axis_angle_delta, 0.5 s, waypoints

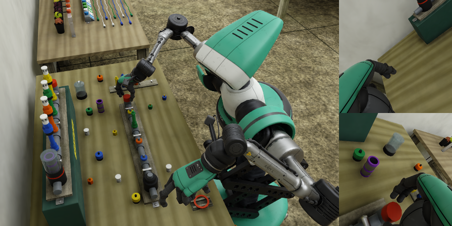R 500 -301 75, 4 -2 -100, 61 -79 4, 43, tips 15 18 124, 24 75 125, 6 76 125, -10 41 61, -22 40 55. L 444 399 273, 0 0 -100, -100 0 0, 96, tips 15 12 123, 24 -105 124, 6 -106 125, -10 -40 66, -21 -39 59. Base. Camera 612 865 1001, -19 -72 -67, -96 27 -1

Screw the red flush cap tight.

right position: 0.0 -0.1 -0.1; rotation: 0.01 0.01 1.00 56.2; gripper: 4.2; thumb: 0.0 0.1 0.0; index: 0.0 -0.1 0.0; middle: 0.0 -0.1 0.0; ring: 0.0 -0.1 0.5; little: 0.1 -0.1 0.4
left position: 0.0 0.0 0.0; rotation: 0.83 -0.45 0.32 0.1; thumb: 0.0 0.0 0.0; index: -0.1 0.0 0.0; middle: 0.0 0.0 0.0; ring: 0.0 0.0 0.0; little: 0.0 0.0 0.0
base: 0.0 0.0 0.0
